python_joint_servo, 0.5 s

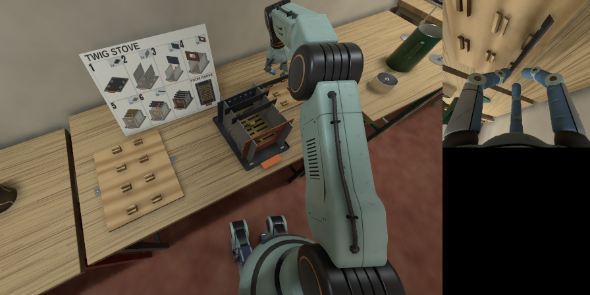R joints 5 52 45 -19 65 -17, 680 -132 67, 12 -31 -94, 94 33 1, 24, tips 0 -20 147, 17 10 146, -18 10 146. Torso joints 197. Camera 41 202 615, 47 -6 -88, -12 -99 0
arm.servo_j([0.080, 0.901, 0.792, -0.325, 1.136, -0.298])
arm.gripper.move(0.024)
arm.move_thumb(0.000, -0.020, 0.147)
arm.move_index(0.017, 0.010, 0.146)
arm.move_middle(-0.018, 0.010, 0.146)
torso.move(0.197)

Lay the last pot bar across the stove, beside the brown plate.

arm.servo_j([0.075, 0.956, 0.794, -0.347, 1.099, -0.279])
arm.gripper.move(0.017)
arm.move_thumb(0.000, -0.016, 0.147)
arm.move_index(0.014, 0.008, 0.146)
arm.move_middle(-0.015, 0.008, 0.146)
